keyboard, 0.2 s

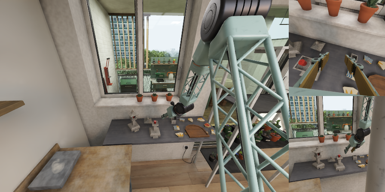R 226 595 778, -14 75 64, 98 0 21, 72. Camera 751, 0 43 90, 100 0 0

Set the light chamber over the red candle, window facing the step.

> d37 f19 w22 i2 e7 z2
